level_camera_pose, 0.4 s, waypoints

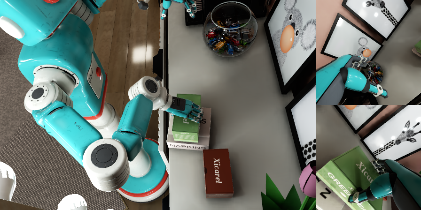R -25 650 333, 10 99 -2, 99 -10 -11, 63, tips 11 -8 81, 14 72 80, 3 69 82, -8 69 80, -19 66 69. L -25 464 520, 0 100 0, -100 0 4, 63, tips 10 8 81, 14 -69 82, 3 -70 83, -8 -70 80, -19 -69 68. Camera 775, -14 86 49, 99 16 0
R494662333510599498599490489063t500500500i500500500m500500500r500500500l500500500 L494616380500600500400500504063t500500500i500500500m500500500r500500500l500500500

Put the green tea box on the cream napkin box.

R494662334510599498599490489054t498503501m500494501r500496500
